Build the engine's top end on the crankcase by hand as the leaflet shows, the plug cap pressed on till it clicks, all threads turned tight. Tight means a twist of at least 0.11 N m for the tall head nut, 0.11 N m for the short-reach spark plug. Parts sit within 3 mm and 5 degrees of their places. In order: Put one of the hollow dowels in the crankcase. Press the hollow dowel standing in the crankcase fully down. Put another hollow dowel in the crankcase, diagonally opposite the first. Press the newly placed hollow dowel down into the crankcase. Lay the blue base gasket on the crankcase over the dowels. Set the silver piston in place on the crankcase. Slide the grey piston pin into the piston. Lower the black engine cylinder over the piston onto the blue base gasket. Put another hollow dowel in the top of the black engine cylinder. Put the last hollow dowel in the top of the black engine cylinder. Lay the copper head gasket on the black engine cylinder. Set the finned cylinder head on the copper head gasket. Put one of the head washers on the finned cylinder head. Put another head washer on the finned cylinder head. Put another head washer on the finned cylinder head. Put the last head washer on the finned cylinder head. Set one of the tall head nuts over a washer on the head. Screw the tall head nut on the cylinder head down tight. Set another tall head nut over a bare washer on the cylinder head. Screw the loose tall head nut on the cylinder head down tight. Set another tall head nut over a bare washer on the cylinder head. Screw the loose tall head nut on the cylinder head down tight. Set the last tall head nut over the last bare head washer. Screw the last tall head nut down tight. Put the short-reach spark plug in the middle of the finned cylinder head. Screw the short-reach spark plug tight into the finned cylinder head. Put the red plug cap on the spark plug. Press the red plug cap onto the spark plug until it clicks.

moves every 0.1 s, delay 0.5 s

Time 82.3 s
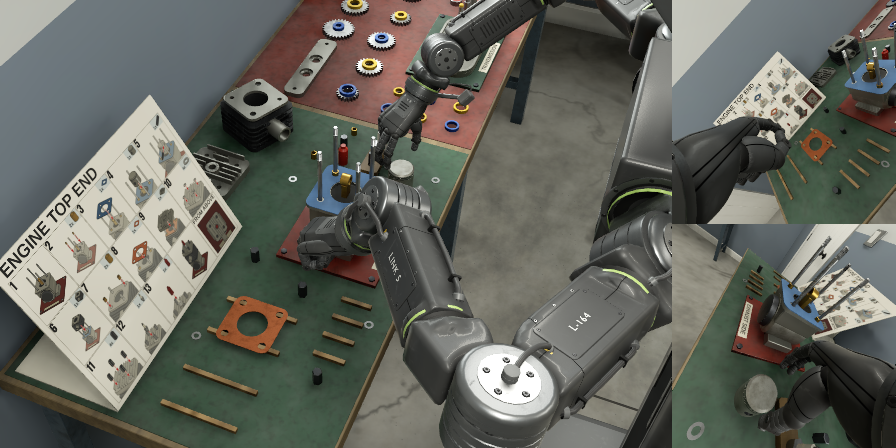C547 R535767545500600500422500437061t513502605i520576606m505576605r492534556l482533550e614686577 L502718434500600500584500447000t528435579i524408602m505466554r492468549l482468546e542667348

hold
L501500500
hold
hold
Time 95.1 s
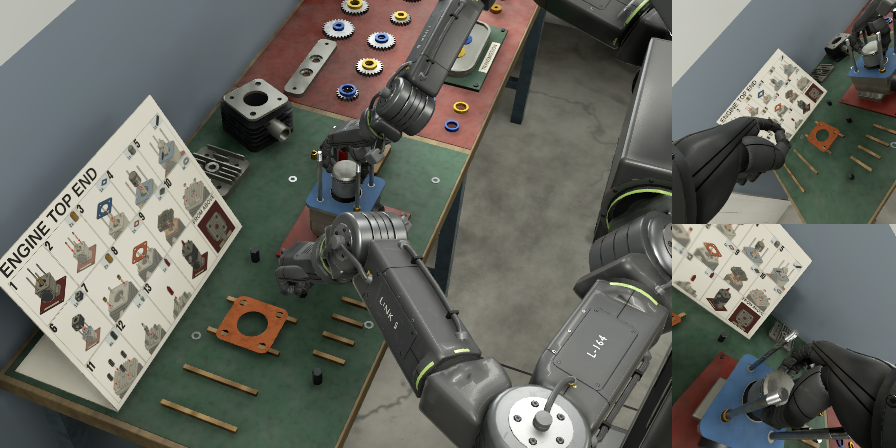C547 R508744510500600502415499553045t514508604i520566605m505566605r491536547l482535543e571664548 L496718422500600499580499440000t528435579i524408602m505466554r492468549l482468546e549673341

Rm501504500r501497504l501497504
Rr501498503l501499504
Rr500498503l500500503
Rr500500502l500500502
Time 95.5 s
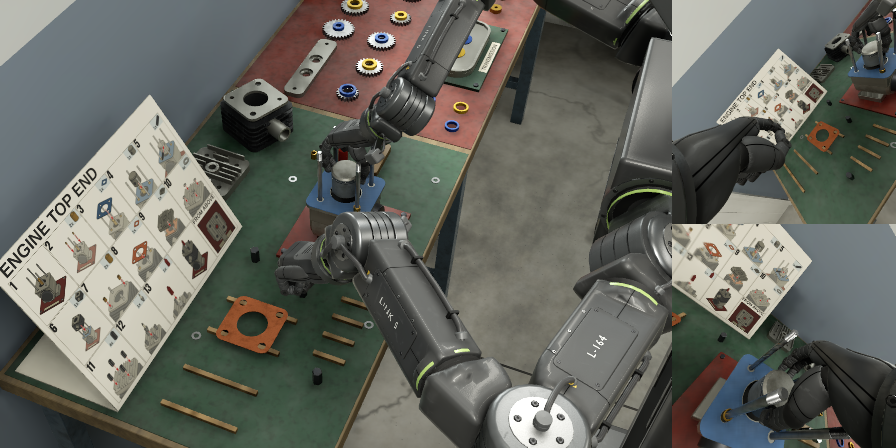C547 R508744510500600502415499553051t514506605i520569606m504569605r491536547l482535543e571664548 L496718422500600499580499440000t528435579i524408602m505466554r492468549l482468546e549673341

hold
Rr500501501
Rl500500501
Rr500500501
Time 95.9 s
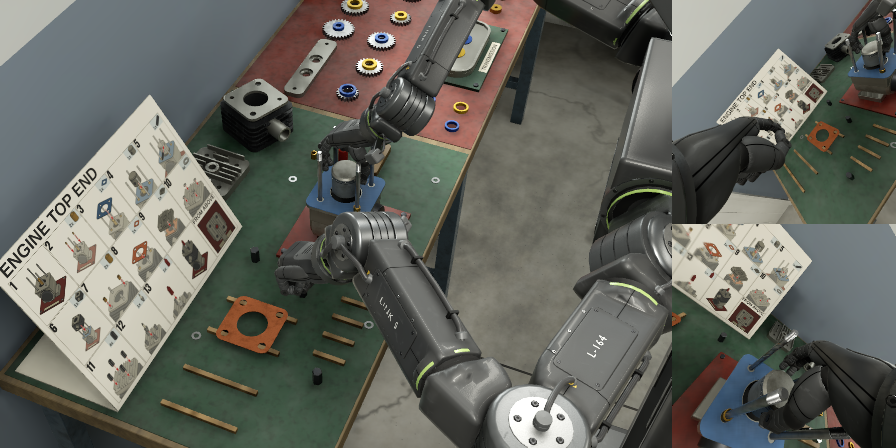C547 R508744510500600502415499553057t513504605i520574605m505574605r492533552l482533547e571664548 L496718422500600499580499440000t528435579i524408602m505466554r492468549l482468546e549673341

R502497500r500500501
R502488500
R502475500
R501460501
R502452501e512473502
R502454501
R502464500
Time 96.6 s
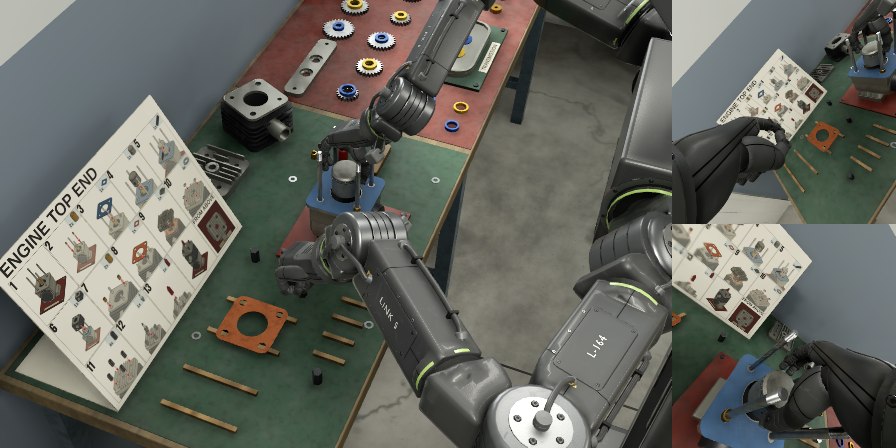C547 R508744510500600502415499553057t513504605i520574605m505574605r492533555l482533550e571664548 L496718422500600499580499440000t528435579i524408602m505466554r492468549l482468546e549673341

R501478500
R501489501
hold
hold
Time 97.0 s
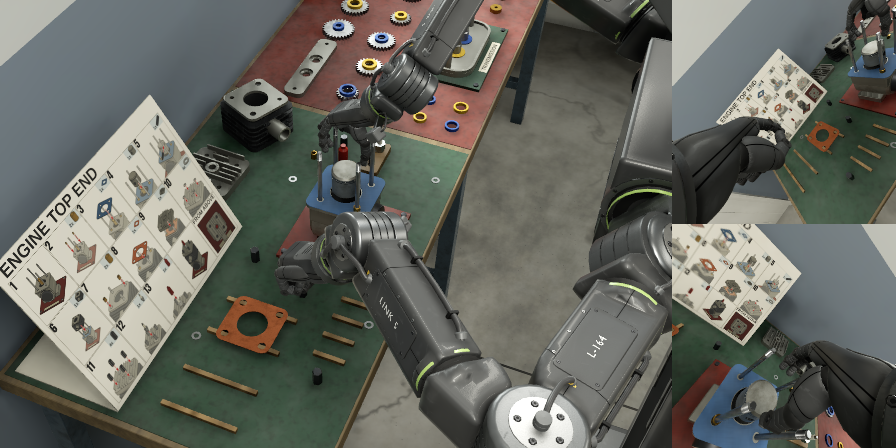C547 R508734510500600502415499553057t513504605i520574605m505574605r492533555l482533550e574659549 L496718422500600499580499440000t528435579i524408602m505466554r492468549l482468546e549673341

hold
R504495510500497500500t500503500i500497500m500497500
R508492521500494500500t500509500i500492500m500491500
R512492536499489500500t500512500i500489500m500488500
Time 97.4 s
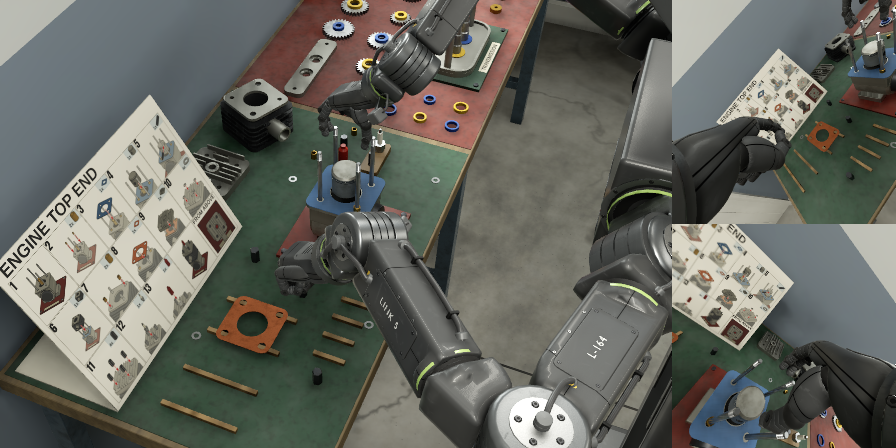C547 R508725510500600502415499553057t513504605i520574605m505574605r492533555l482533550e577654549 L496718422500600499580499440000t528435579i524408602m505466554r492468549l482468546e549673341

R516498547499485500500t500511500i500488500m500488500e541504538
R517512552499482500500t500504500i500498500m500498500e542511538
R516528550499480500500t501520495i499490498m500491497r500501499l501500498
R515541545499480500500t500502500i500496500m500497500r500500501l501500500e534533532
R514549542500481500500t500504499i500496499m500497499e530540528
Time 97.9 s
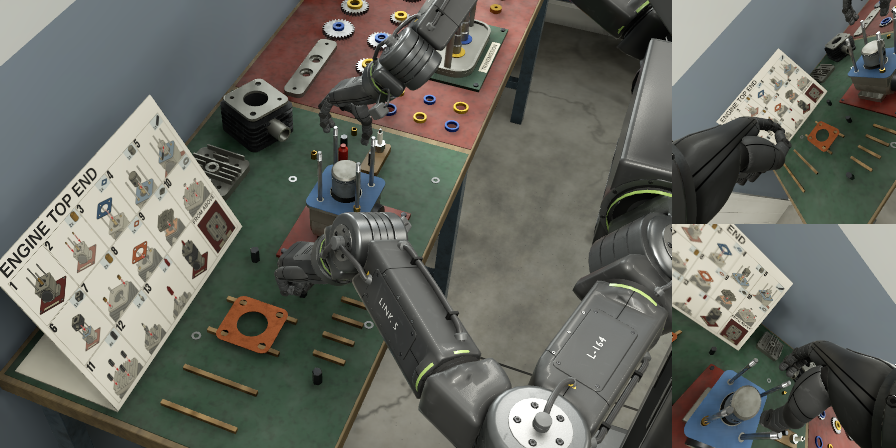C547 R509723512500600503414499550051t513508605i520571606m505571605r492533555l482533550e579653551 L496718422501600500580499440000t528435579i524408602m505466554r492468549l482468546e549673341

R513551540500481500500t501517494i499489497m499490497r500500499l500500499e527540523
R513553539500482500500t499497501i500501500m500501501r500501500l500500501e525541519
R514553539499482500500e523537515
R514553539499482501500r500500501l500500501e519536511
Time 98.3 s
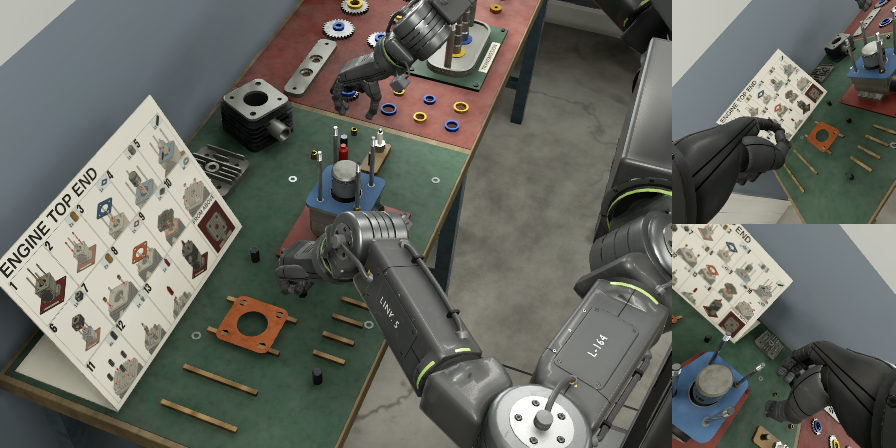C547 R514726527500600501406500534027t513520604i520561605m505560605r492534555l482533550e592656564 L497718423500600499580499440000t528435579i524408602m505466554r492468549l482468546e549673341

R512550537500483501500t500495501e515533508
R511547533500485501500e509528504
R508539523500489500500e503523501
R505531514e499517499
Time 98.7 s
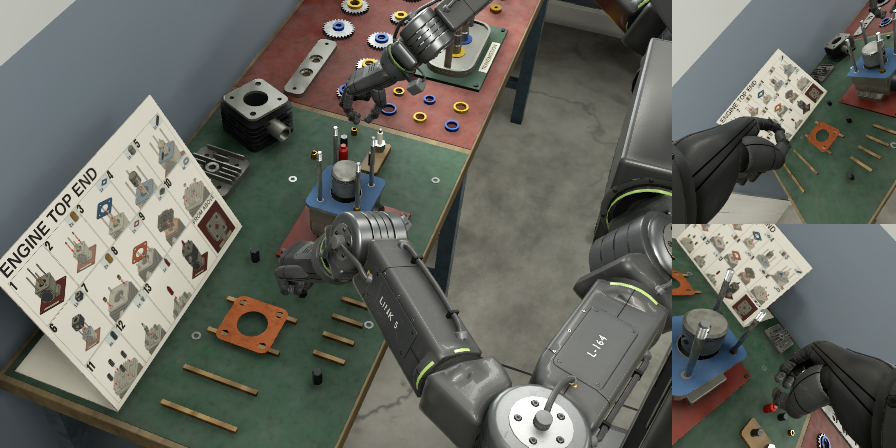C547 R517742541501600501401500512006t513533601i519552603m505552603r492534555l482533549e601669572 L496718423500600499580499440000t528435579i524408602m505466554r492468549l482468546e549673341

R503519506e498511499
Re498505499
hold
hold
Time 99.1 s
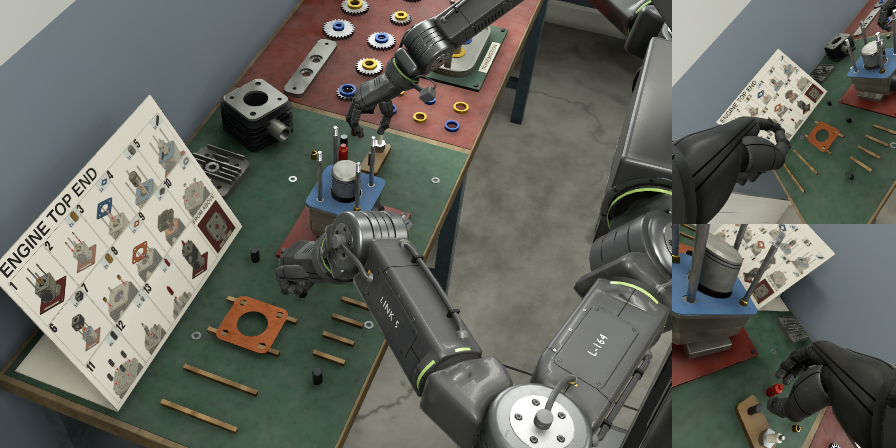C547 R521759553500600500400500492024t512521604i520558605m505558605r492534556l482533550e607680575 L497718423500600499580499440000t528435579i524408602m505466554r492468549l482468546e549673341

hold
hold
hold
hold
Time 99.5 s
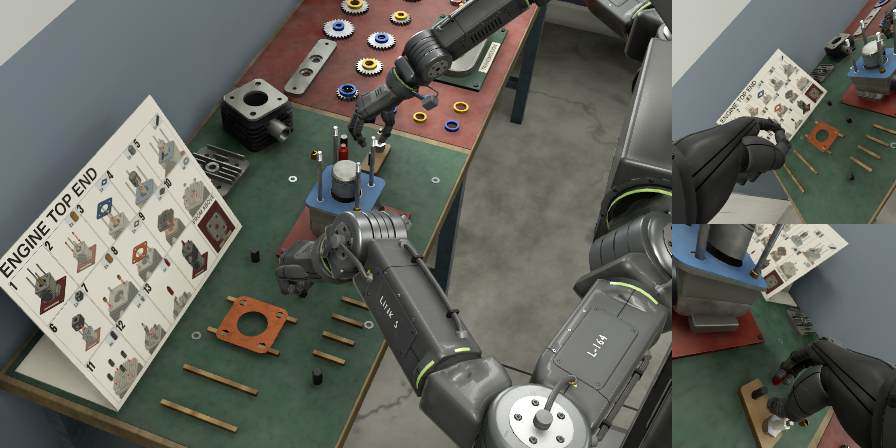C547 R522767556501600500401500487024t512521604i520558605m505558605r492534556l482533550e607684575 L496718423500600499580499440000t528435579i524408602m505466554r492468549l482468546e549673341

R500499498
hold
hold
hold
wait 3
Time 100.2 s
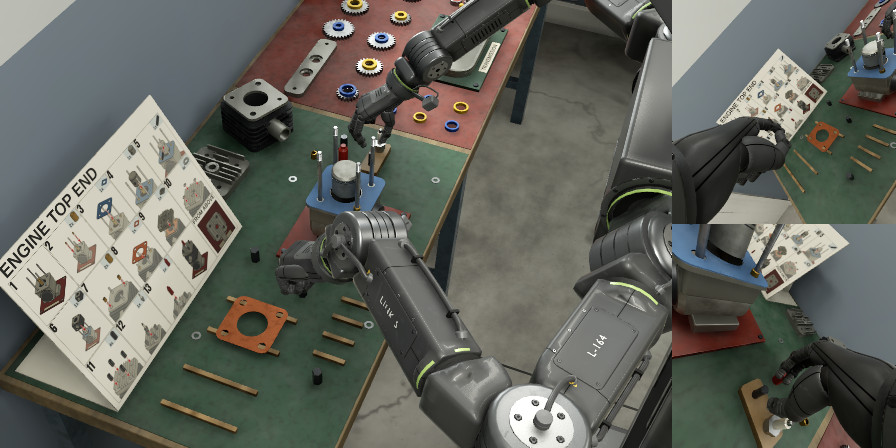C547 R522768556501600500401500487024t512521604i520558605m505558605r492534556l482533550e607684575 L496718423500600499580499440000t528435579i524408602m505466554r492468549l482468546e549673341

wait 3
R502506497500499501500
R502511494
R502516493
R502516495
R502516497
R502514499
R501509499
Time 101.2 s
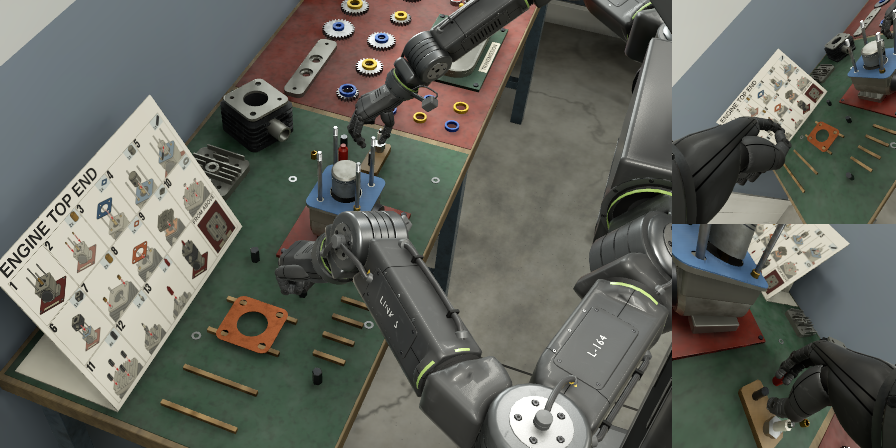C547 R522768556500600500401500487024t512521604i520558605m505558605r492534556l482533550e606685575 L496718423500600499580499440000t528435579i524408602m505466554r492468549l482468546e549673341

hold
hold
R501500500
hold
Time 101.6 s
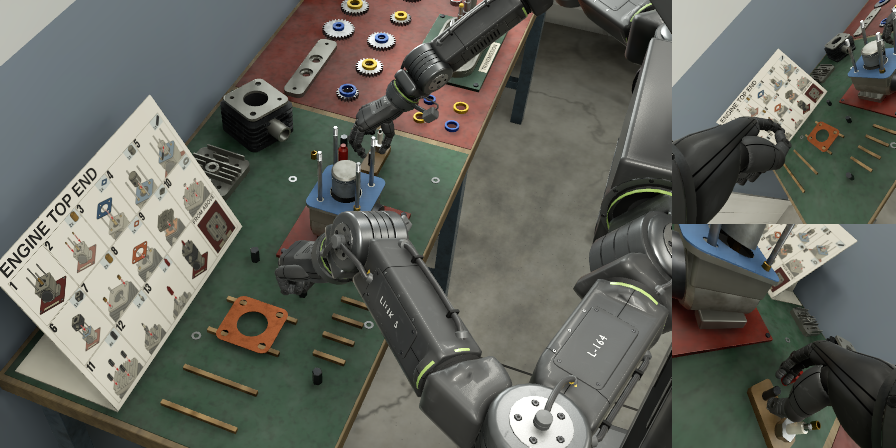C547 R522773554500600500401500486024t512521604i520558605m505558605r492534556l482533550e605688574 L496718423500600499580499440000t528435579i524408602m505466554r492468549l482468546e549673341

hold
hold
Rt500504500i500499500m500497500
Rt500506500i500496500m500495500
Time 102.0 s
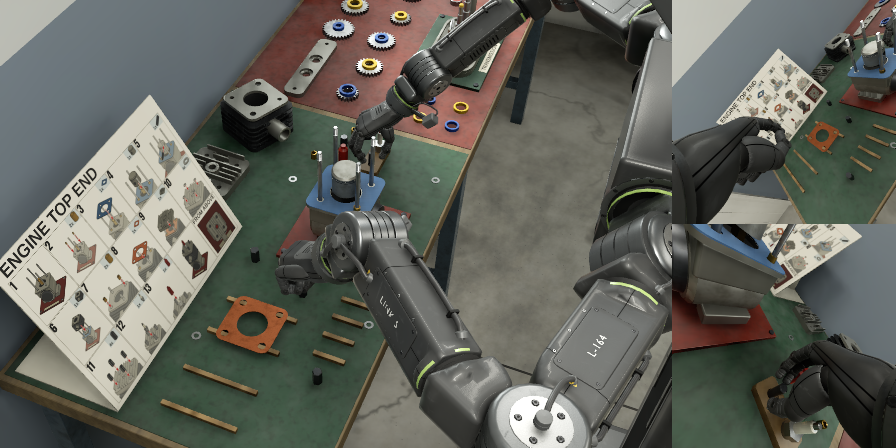C547 R522776554500600500401500486024t512521604i520558605m505558605r492534556l482533550e605690574 L496718423500600499580499440000t528435579i524408602m505466554r492468549l482468546e549673341

Rm500495500
Rt500505500i500496500m500495500
Rt500504500i500496500m500495500
Rt500504500i500496500m500495500
Rt500505500i500496500m500494500
Rt500500499i500496501m500499500
Rt500500499i500496500m500500499
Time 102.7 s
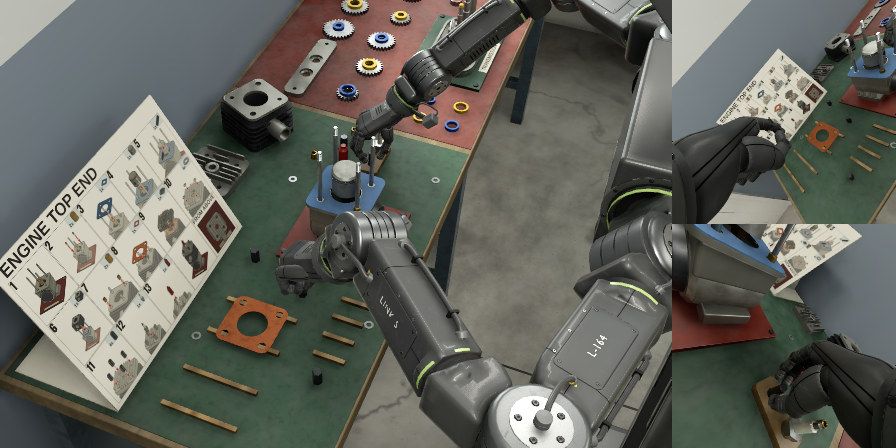C547 R522776554500600500401500486018t513525605i520556605m505555605r492534556l482533550e605690574 L496718423500600499580499440000t528435579i524408602m505466554r492468549l482468546e549673341

Ri500495500
Ri500494499
Rt500505499i499497499m500496499r500500499l500500499
Rt501510497i499497498m499493498r500500497l500500498
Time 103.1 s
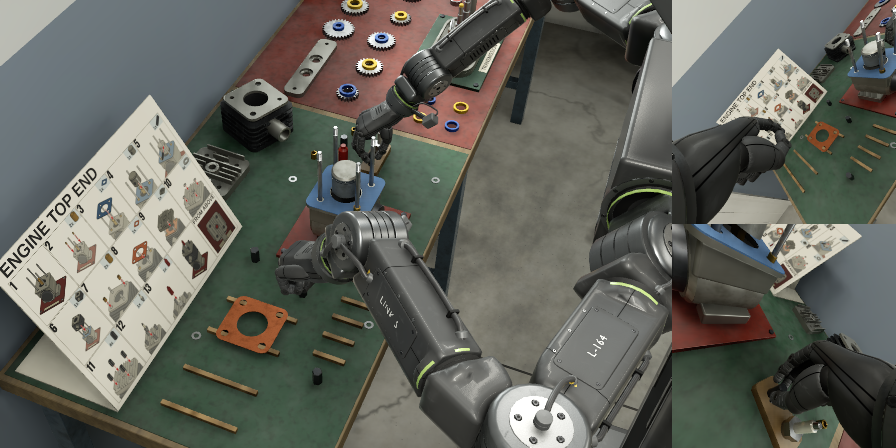C547 R522776554500600500401500486008t513529605i520550605m506549606r492534556l482533550e605690574 L496718423500600499580499440000t528435579i524408602m505466554r492468549l482468546e549673341

Rt501511497
Rr500500497l501500498
Rm500494497l501500498
Rr500500498
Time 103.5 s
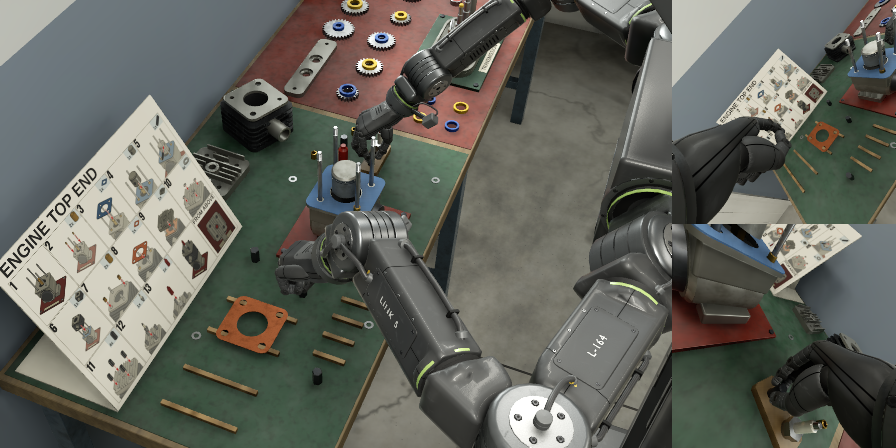C547 R522776554500600500401500486007t513528604i520545606m506550605r492534556l482533550e605690574 L496718423500600499580499440000t528435579i524408602m505466554r492468549l482468546e549673341

Rr500500498l500500498
hold
Rt499508497m500493497r500500498l500500498
hold
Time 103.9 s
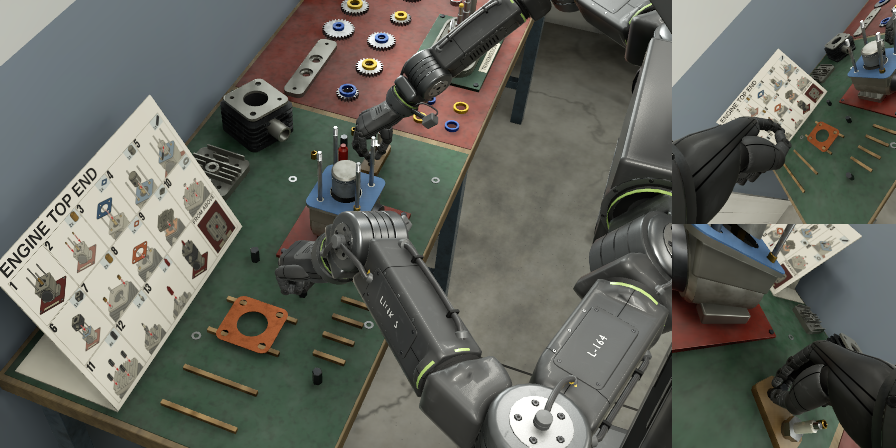C547 R522776554500600500401500486003t513531604i520544604m505549606r492534553l482533548e605690574 L496718423500600499580499440000t528435579i524408602m505466554r492468549l482468546e549673341

R501494499
R501484499r499501498l500501499
R502477497502498502500
R504476492505496503500
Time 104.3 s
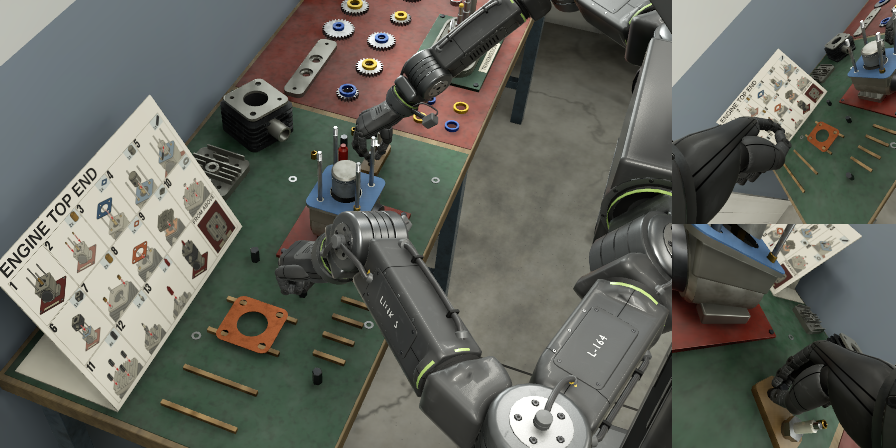C547 R522776554500600500401500486003t514531604i520544604m505549606r492534550l482533546e605690574 L496718423500600499580499440000t528435579i524408602m505466554r492468549l482468546e549673341

R505479486510494506500
R507482480513491508500r500501499l500501499
R508484476516489510500
R508485475517488511500
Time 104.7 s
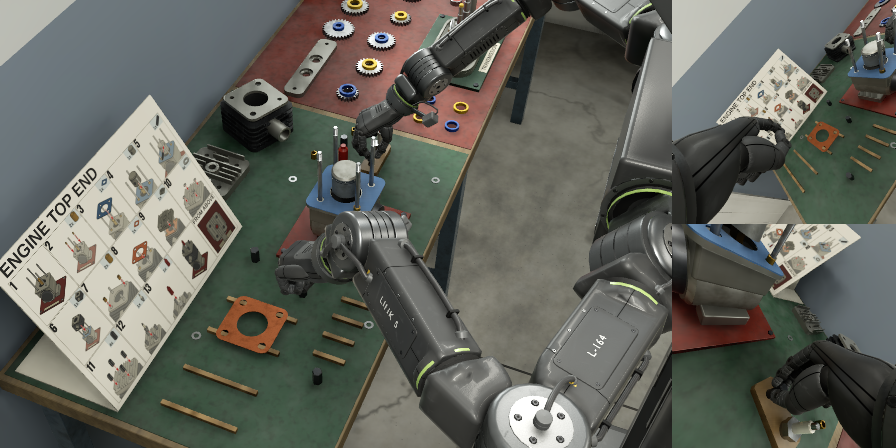C547 R522774554500600500401500486003t513531604i520544604m506549606r492534549l482533544e605689574 L496718423500600499580499440000t528435579i524408602m505466554r492468549l482468546e549673341

R509486474517488512500e508507501
R509486474517488512500
R508486474517488512500
R509487474518488512500
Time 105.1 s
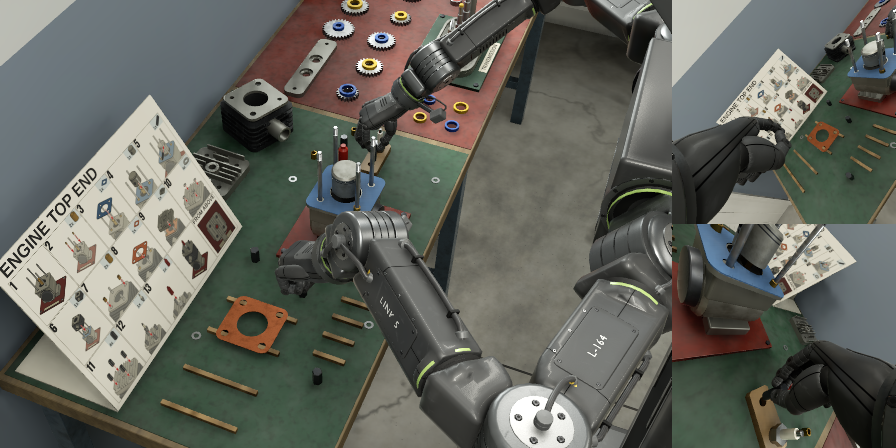C547 R523768552496600506402497482003t513531604i520544604m506549606r491534548l482534544e609688576 L496718423500600499580499440000t528435579i524408602m505466554r492468549l482468546e549673341

R508487475518488512500
R509487474518488512500
R509487474517488511500
R509487475517488511500
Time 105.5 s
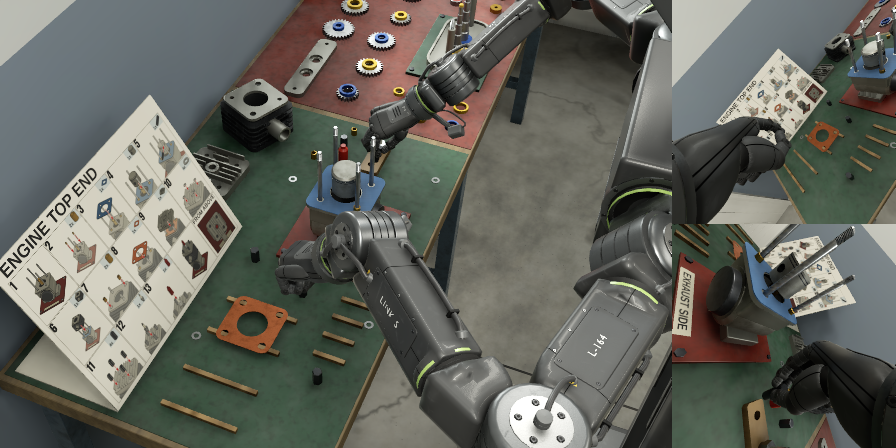C547 R525763544482595524406490467003t513531604i520544604m506549606r492535547l482535543e613690576 L496718423500600499580499440000t528435579i524408602m505466554r492468549l482468546e549673341

R509488475517488511500
R509488476518488512500
R509488476518488512500t498509497i500499500m499492496r500501500
R509488475517488512500e491506496
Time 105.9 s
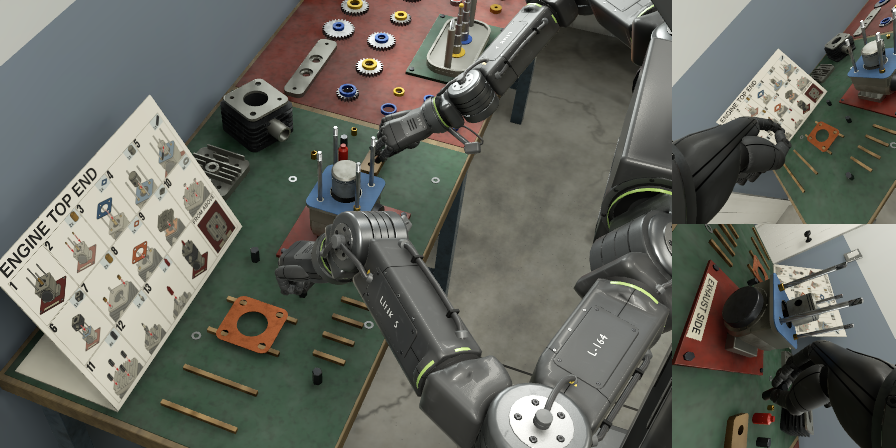C547 R527758535463584540414486451003t513531604i520544604m506549606r492535547l482535543e614693576 L496718423500600499580499440000t528435579i524408602m505466554r492468549l482468546e549673341

R509488475517488511500
R509489476518488511500
R509491476518488511500
R509494475518488512500
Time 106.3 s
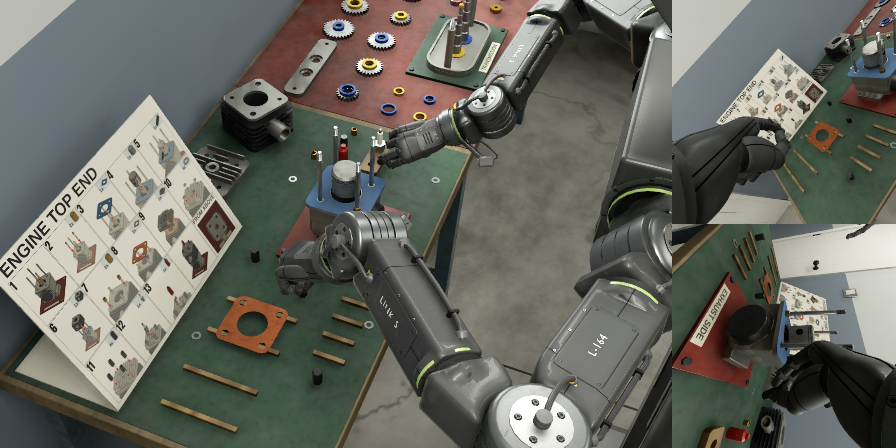C547 R529754527447569549424486437003t513531604i520544604m506549606r492535547l482535543e613696575 L496718423500600499580499440000t528435579i524408602m505466554r492468549l482468546e549673341

R509498475517488512500
R509501474517488512500
R509505474517488511500
R509506474518488511500
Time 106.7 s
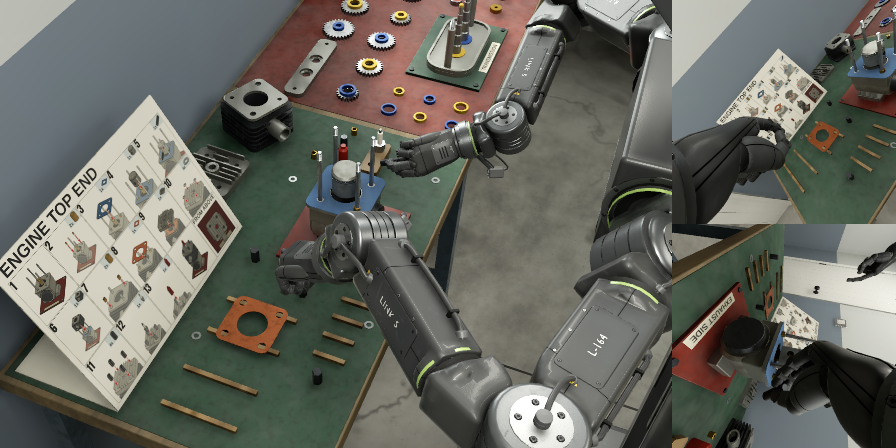C547 R532749519432551553435491425003t513531604i520544605m505549606r492536547l482535543e610698574 L496718423500600499580499440000t528435579i524408602m505466554r492468549l482468546e549673341

R509507475518488511500e493519490
R509507475517488511500e495519491
R503506481515490510500
R491505491511492507500
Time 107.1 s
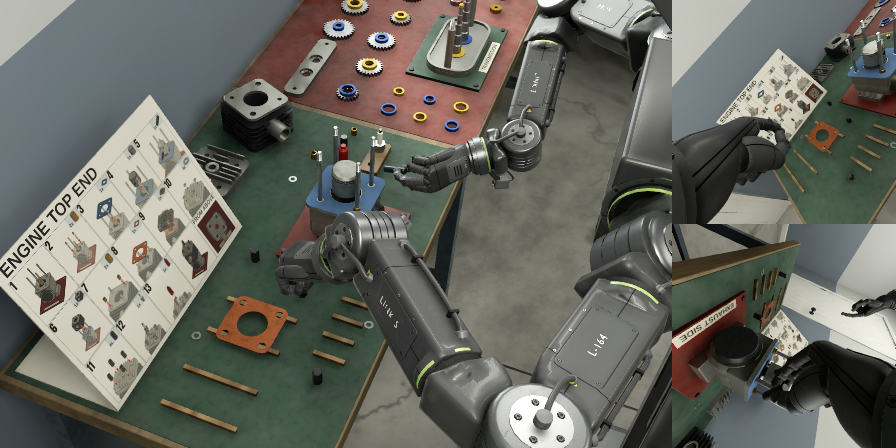C547 R534747511419531551446499416003t513531604i520544605m505549606r492536547l482535543e607702572 L496718423500600499580499440000t528435579i524408602m505466554r492468549l482468546e549673341

R481502500507495504500
R476501507
R479500508501499501500
hold
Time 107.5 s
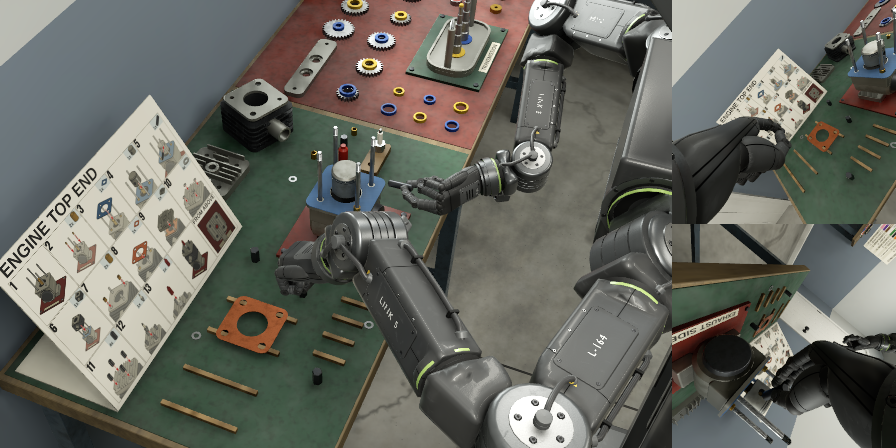C547 R536749503410510543458511410003t513531604i520544605m505549606r492536547l482535543e604708569 L496718423500600499580499440000t528435579i524408602m505466554r492468549l482468546e549673341

hold
hold
hold
hold
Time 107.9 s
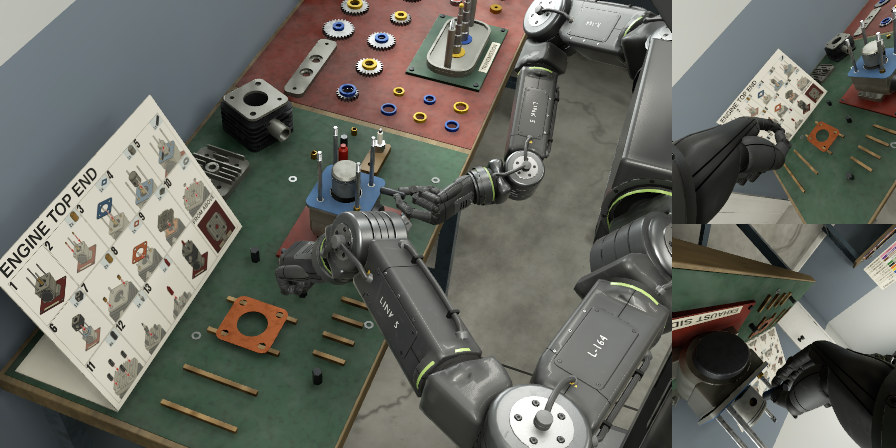C547 R533750500407501538463517409003t513531604i520544605m505549606r492536547l482535543e602709567 L496718423500600499580499440000t528435579i524408602m505466554r492468549l482468546e549673341

hold
hold
hold
hold
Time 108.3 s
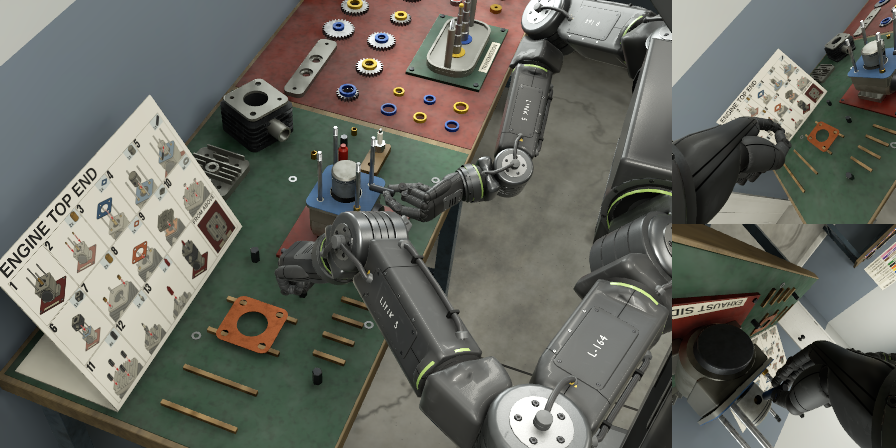C547 R528750502407500537463517409003t513531604i520544605m505549606r492536547l482535543e601708567 L496718423500600499580499440000t528435579i524408602m505466554r492468549l482468546e549673341

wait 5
R498500503
R494500505t497508497i499500500
R492500506
R492500505
hold
R497499502
hold
hold
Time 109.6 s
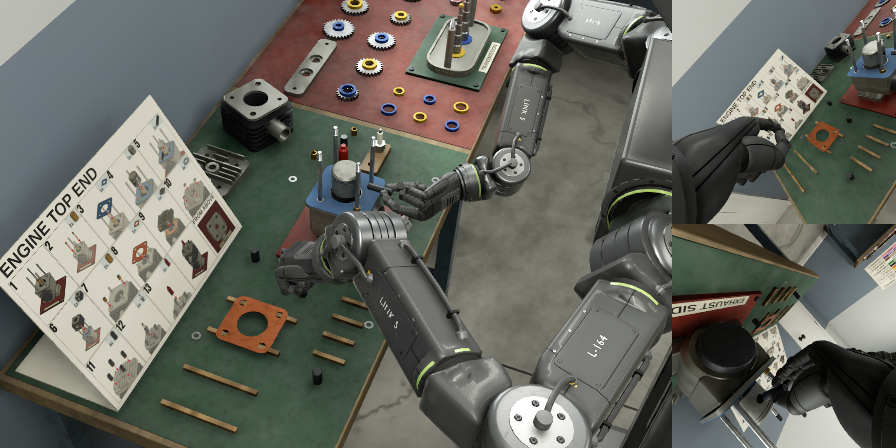C547 R527750503407500537463517409003t512531604i520544605m505549606r492536547l482535543e601708568 L496718423500600499580499440000t528435579i524408602m505466554r492468549l482468546e549673341

hold
hold
R499500501
R498500502
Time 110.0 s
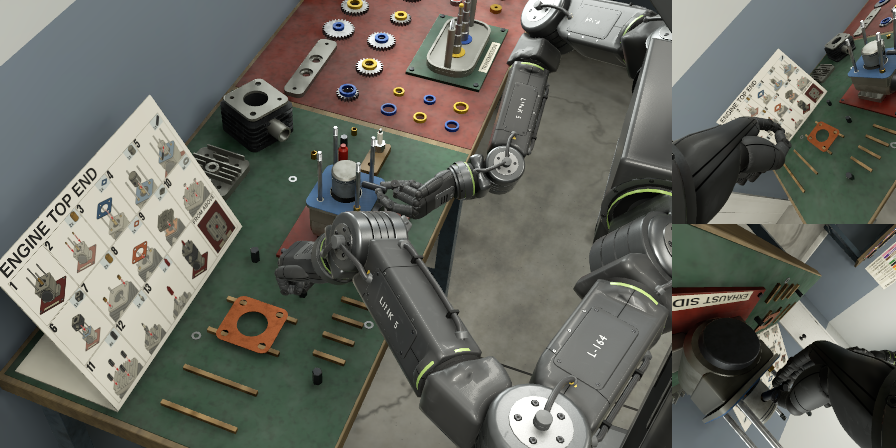C547 R525750504407500537463517409003t512531604i519544605m505549606r492536547l482535543e601708568 L496718423500600499580499440000t528435579i524408602m505466554r492468549l482468546e549673341

R496500502e495497499
R495499502
R495499502
R495499503
R495500503
R495499503
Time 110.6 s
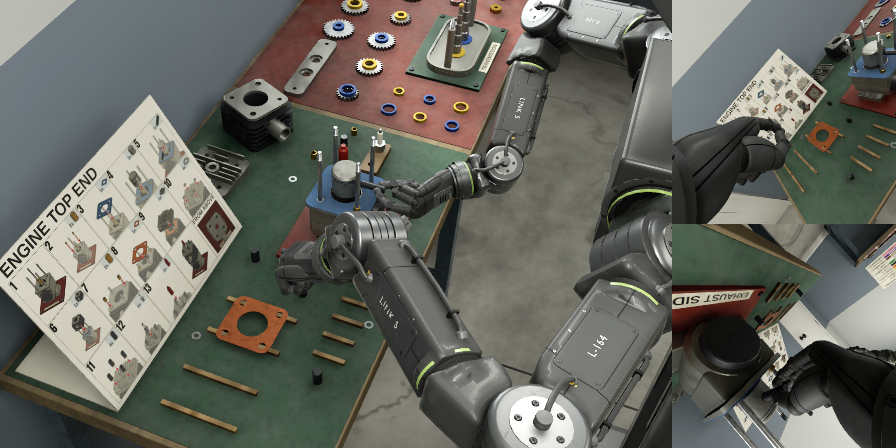C547 R524750504407500537463517409003t512531604i519544605m505549606r492536547l482535543e601708568 L496718423500600499580499440000t528435579i524408602m505466554r492468549l482468546e549673341

R495499503500500501500
R495499503
R495499503
R495500503
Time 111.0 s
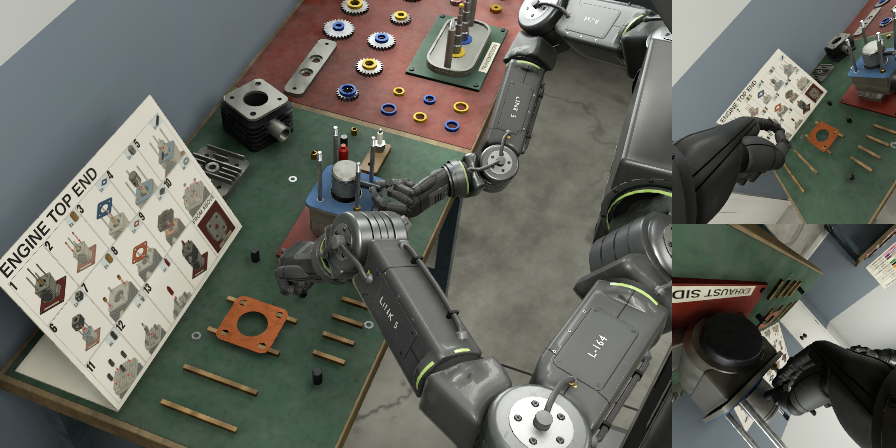C547 R522750505407500537463517409003t512531604i519544605m505549606r492536547l482535543e599707567 L496718423500600499580499440000t528435579i524408602m505466554r492468549l482468546e549673341

hold
hold
hold
hold
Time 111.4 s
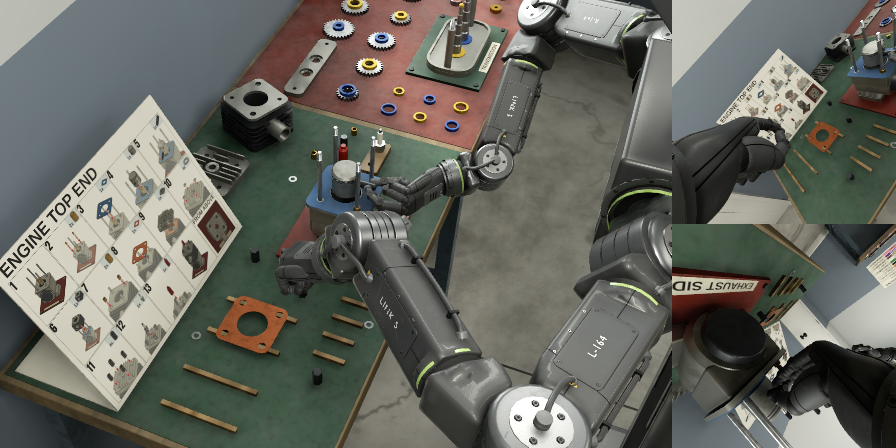C547 R520750506407499537463517409003t512531604i519544605m505549606r492536547l482535543e599706567 L496718423500600499580499440000t528435579i524408602m505466554r492468549l482468546e549673341

Rt499506498m500493497
Rt500502499m500498499
Rt500499500i500501500m500501500
Rt500499500i500502500m500501500
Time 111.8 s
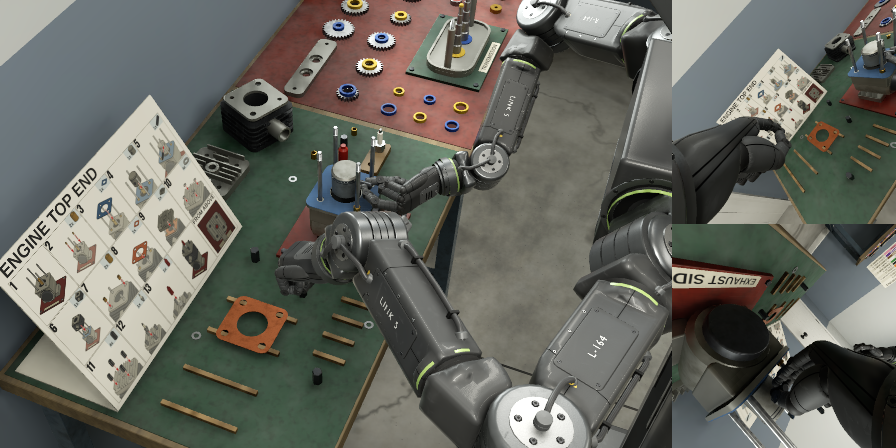C547 R519750506407499537463517409003t512531604i519544605m505549606r492536547l482535543e599706567 L496718423500600499580499440000t528435579i524408602m505466554r492468549l482468546e549673341

R501499500t500498500i500503500m500502500
Rt500498500i500503500m500502500
Rt500494500i500508500m500506499r500499501l500500501
Ri500508500l500499503
Rm500503500r500498505
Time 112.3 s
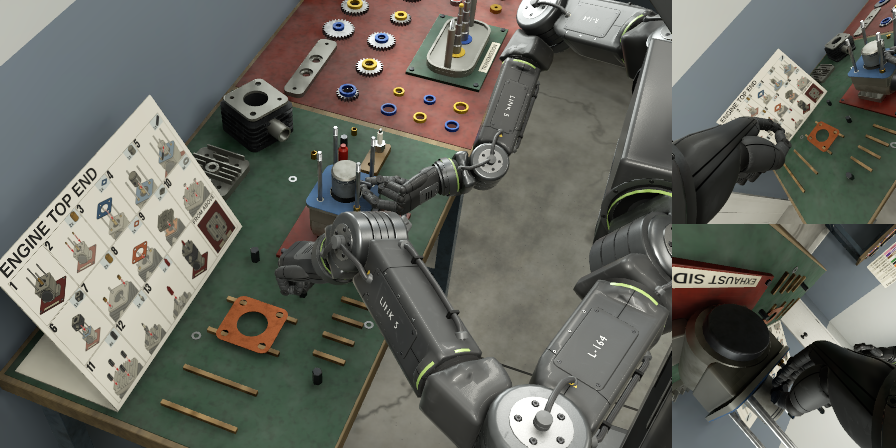C547 R519750506407499537463517409005t512530604i519544605m505550606r492536547l482535543e599706567 L496718423500600499580499440000t528435579i524408602m505466554r492468549l482468546e549673341

Ri501504500r500499504l501499504
Rl500500503
Rt501500501i500501501r500500502
Ri500500501l500500501
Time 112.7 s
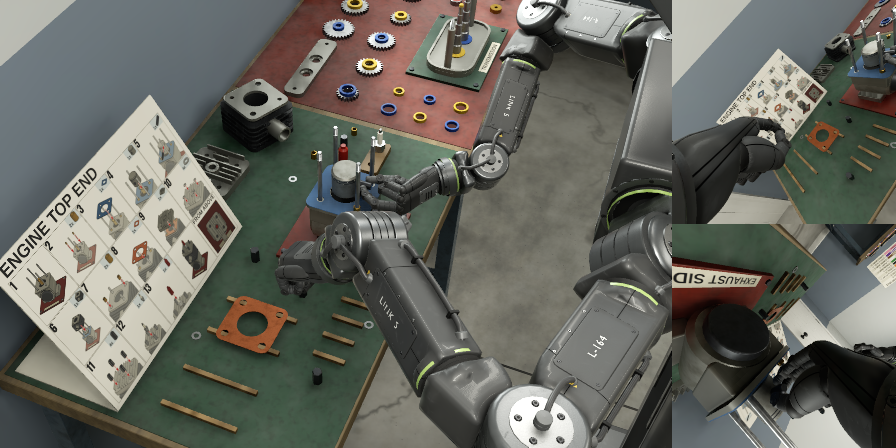C547 R519750506407499537463517409010t512528604i519548605m505552606r492536547l482535543e599706567 L496718423500600499580499440000t528435579i524408602m505466554r492468549l482468546e549673341

Rr500500502l500500501
hold
Rr500500502
Rr500500502l501499501
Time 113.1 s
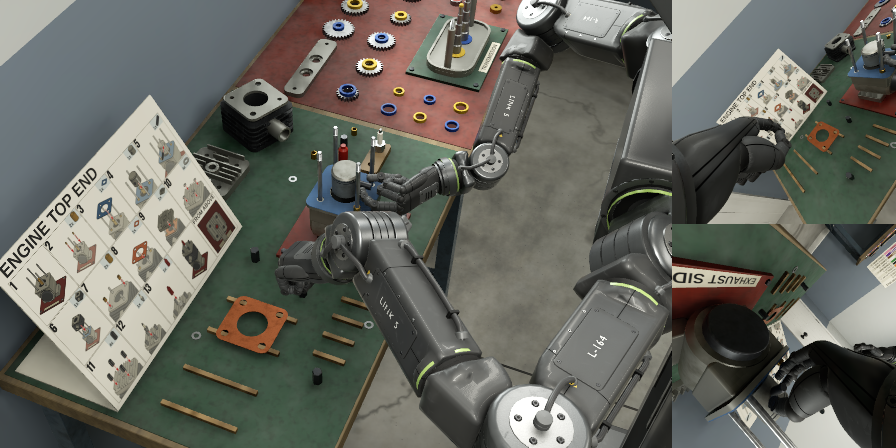C547 R519750506407499537463517409020t512523604i520556605m505556606r492534552l482534547e599706567 L496718423500600499580499440000t528435579i524408602m505466554r492468549l482468546e549673341

R507499498
R517500494
R526500490
R529500489e506504501
R524499491
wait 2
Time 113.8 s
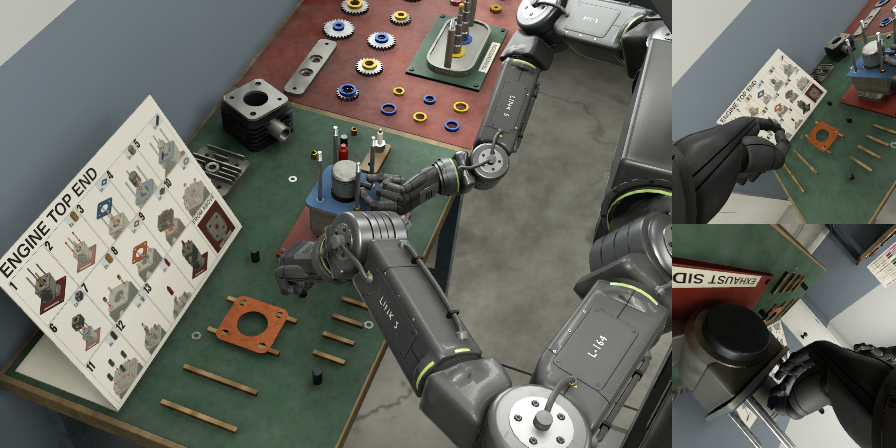C547 R519750506407499537463517409020t513523605i520556606m505556606r492534555l482533550e599706567 L496718423500600499580499440000t528435579i524408602m505466554r492468549l482468546e549673341

hold
hold
hold
Rt504501500i500504500m500501500
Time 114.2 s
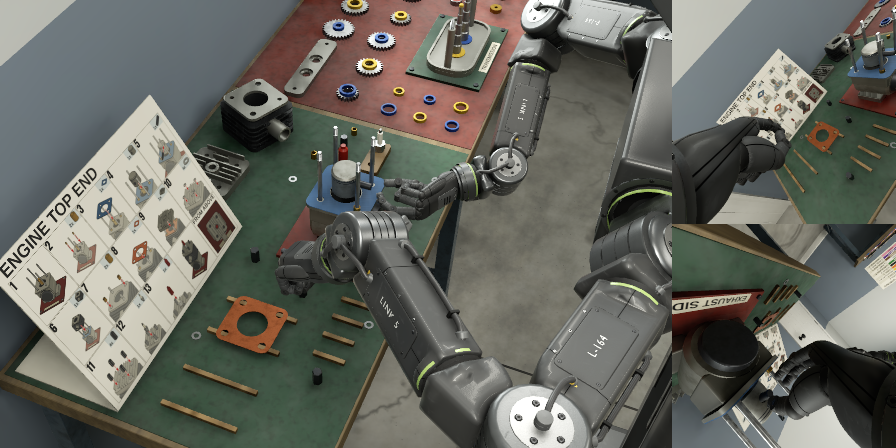C547 R527750503407499537463517409020t513523605i520556606m505556606r492534555l482533550e601708568 L497718423500600499580499440000t528435579i524408602m505466554r492468549l482468546e549673341

Rt523510498i502521500m501510503r500499504l500500501
Rt539527487i502540494m501537502r498507529l500499511
Rt538542473i502554479m499553493r494543545l494518534
Rt517549464i501541478m498557478r492580526l484554531
Rt497540469i500520486r495578496l483568508
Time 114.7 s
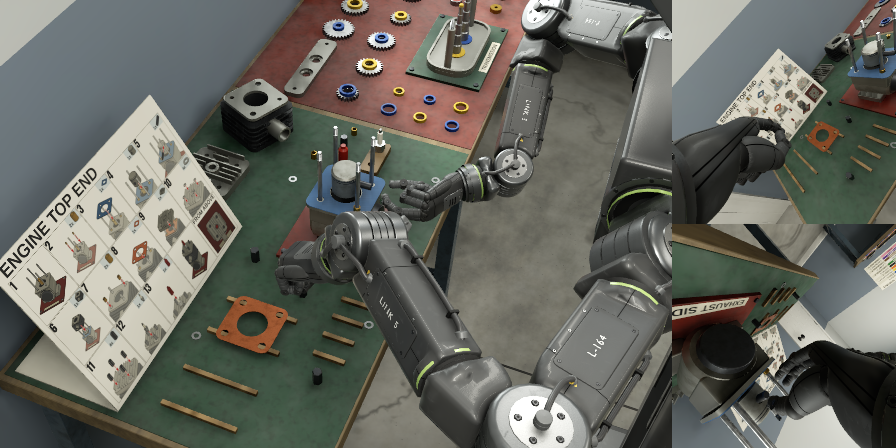C547 R528750503407499537463517409020t513523605i520556606m505556606r492534555l482533550e601708568 L496718423500600499580499440000t528435579i524408602m505466554r492468549l482468546e549673341

Rt489524480i500507493r500546480l490548491
Rt493509493i499500501m500503497l499514493
Rt497495504i494482514m499483512r501497503l501502498
Rt495482511i491454523m499442516r502463517l502484508
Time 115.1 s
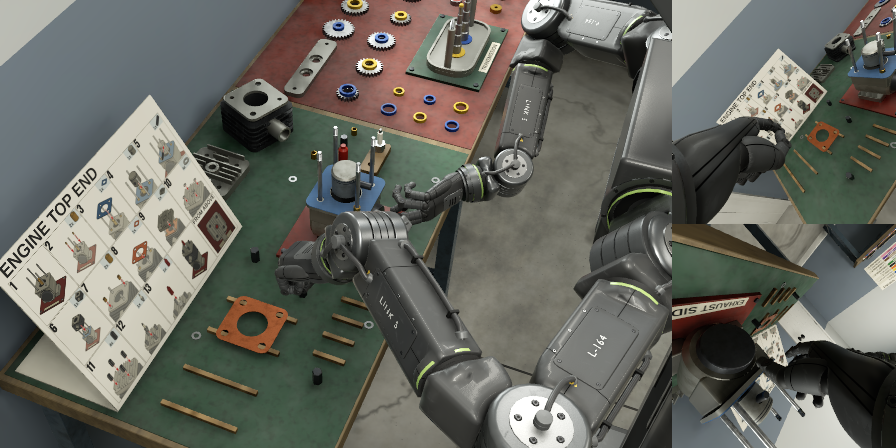C547 R528750503407499537463517409036t557555587i522606595m505602605r487556598l481539576e601708568 L496718423500600499580499440000t528435579i524408602m505466554r492468549l482468546e549673341

Rt486470511i494434517m501418489r505426503l509451504
Rt476464503i498447506m502433464r505426470l513439482
Rt476468496i500468498m504469463r504456455l510456465
Rt484480496i500489498m501493482r501487469l507484471
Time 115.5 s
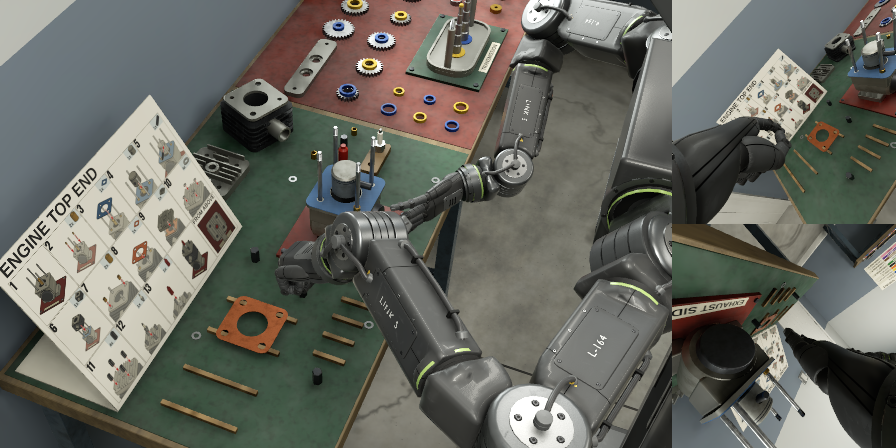C547 R528750502407499537463517409023t550586562i522617586m504626589r485620584l467597578e601708568 L496718423500600499580499440000t528435579i524408602m505466554r492468549l482468546e549673341

Rt493492496i500496499m500498494r501498489
Rt496496498i501496499m500500496r500500497l501500496
R498499501l500501497
R492498502t498498499i500497499r500500499
